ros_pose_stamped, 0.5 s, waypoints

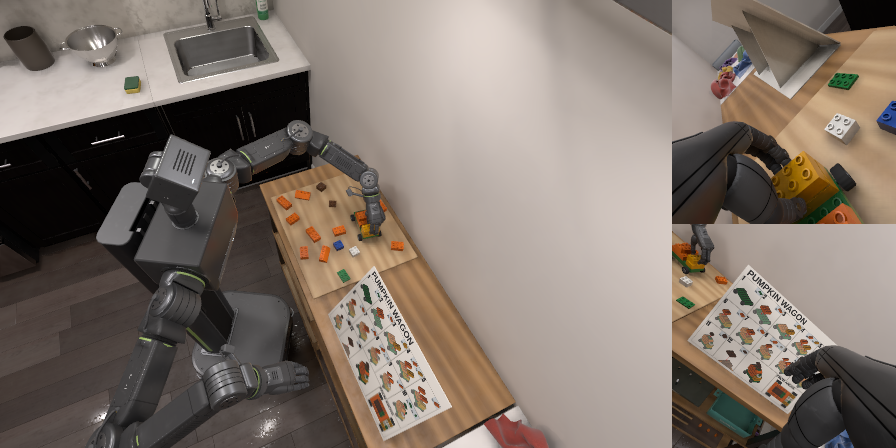R 358 -340 1152, 0 0 -100, 91 42 0, 81, tips 13 -10 103, 18 89 104, 3 90 105, -11 90 102, -24 88 86. L 563 273 899, 1 -2 -100, -37 93 -2, 25, tips 12 -20 104, 19 -58 105, 6 -58 104, -9 -36 47, -18 -35 43. Base. Camera 480 -497 2068, -4 55 -83, 99 10 2
right_pose: {position: {x: 0.3583, y: -0.3396, z: 1.1521}, orientation: {x: -0.537, y: -0.843, z: -0.002, w: 0.001}}
right_gripper: {position: 0.0806}
right_thumb: {thumb_x: 0.0126, thumb_y: -0.0104, thumb_z: 0.1033}
right_index: {index_x: 0.0177, index_y: 0.0890, index_z: 0.1043}
right_middle: {middle_x: 0.0033, middle_y: 0.0896, middle_z: 0.1053}
right_ring: {ring_x: -0.0105, ring_y: 0.0899, ring_z: 0.1022}
right_little: {little_x: -0.0237, little_y: 0.0878, little_z: 0.0858}
left_pose: {position: {x: 0.5632, y: 0.2730, z: 0.8994}, orientation: {x: -0.190, y: 0.982, z: -0.011, w: 0.005}}
left_gripper: {position: 0.0253}
left_thumb: {thumb_x: 0.0122, thumb_y: -0.0203, thumb_z: 0.1041}
left_index: {index_x: 0.0194, index_y: -0.0581, index_z: 0.1050}
left_middle: {middle_x: 0.0057, middle_y: -0.0584, middle_z: 0.1041}
left_ring: {ring_x: -0.0087, ring_y: -0.0360, ring_z: 0.0468}
left_little: {little_x: -0.0184, little_y: -0.0351, little_z: 0.0427}
base: {forward: 0.0000, left: 0.0000, turn_left: 0.000}

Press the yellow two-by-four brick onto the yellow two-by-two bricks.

right_pose: {position: {x: 0.3587, y: -0.3398, z: 1.1518}, orientation: {x: -0.537, y: -0.843, z: -0.001, w: 0.001}}
right_thumb: {thumb_x: 0.0125, thumb_y: -0.0103, thumb_z: 0.1033}
left_pose: {position: {x: 0.5626, y: 0.2746, z: 0.8804}, orientation: {x: -0.191, y: 0.982, z: -0.009, w: 0.002}}
left_gripper: {position: 0.0103}
left_thumb: {thumb_x: 0.0172, thumb_y: -0.0546, thumb_z: 0.0892}
left_index: {index_x: 0.0172, index_y: -0.0383, index_z: 0.0991}
left_middle: {middle_x: 0.0041, middle_y: -0.0417, middle_z: 0.0975}
left_ring: {ring_x: -0.0090, ring_y: -0.0354, ring_z: 0.0466}
left_little: {little_x: -0.0181, little_y: -0.0351, little_z: 0.0426}
base: {forward: -0.0001, left: -0.0001, turn_left: 0.000}
